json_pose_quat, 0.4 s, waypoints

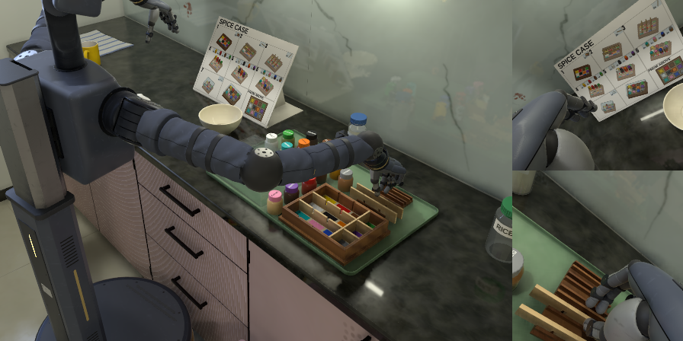R 520 -653 67, 1 -1 -100, 98 -17 1, 12, tips 15 34 125, 24 60 126, 6 61 125, -10 40 66, -22 40 59. L 479 149 334, 0 0 -100, -100 0 0, 96, tips 15 12 123, 21 -106 124, 4 -106 125, -13 -107 122, -28 -104 102. Base. Camera -621 -1148 960, 63 52 -57, 64 -77 0
{"right": {"position": [0.520, -0.653, 0.067], "rotation": [0.004, 0.766, 0.642, 0.001], "gripper": 0.012, "thumb": [0.015, 0.034, 0.125], "index": [0.024, 0.060, 0.126], "middle": [0.006, 0.061, 0.125], "ring": [-0.010, 0.040, 0.066], "little": [-0.022, 0.040, 0.059]}, "left": {"position": [0.479, 0.149, 0.334], "rotation": [0.000, 0.707, -0.707, 0.000], "gripper": 0.096, "thumb": [0.015, 0.012, 0.123], "index": [0.021, -0.106, 0.124], "middle": [0.004, -0.106, 0.125], "ring": [-0.013, -0.107, 0.122], "little": [-0.028, -0.104, 0.102]}, "base": [0.000, 0.000, 0.000]}

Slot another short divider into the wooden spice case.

{"right": {"position": [0.520, -0.654, 0.043], "rotation": [0.004, 0.764, 0.645, 0.000], "thumb": [0.014, 0.034, 0.125], "little": [-0.021, 0.040, 0.059]}}
